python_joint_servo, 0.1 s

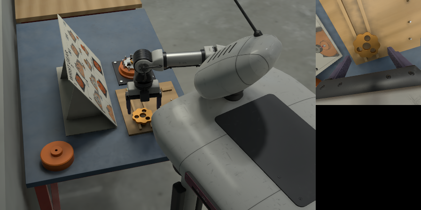R joints 66 109 -78 127 -68 88 86, 601 13 73, 0 -1 -100, -38 -93 1, 98. Torso joints 551. Base. Camera -440 595 1208, 62 -38 -68, -51 -86 2
arm.servo_j([1.144, 1.908, -1.357, 2.223, -1.180, 1.537, 1.497])
arm.gripper.move(0.098)
torso.move(0.551)
base.move(0.000, 0.000, 0.000)

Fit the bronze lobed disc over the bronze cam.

arm.servo_j([1.139, 1.887, -1.377, 2.239, -1.207, 1.532, 1.511])
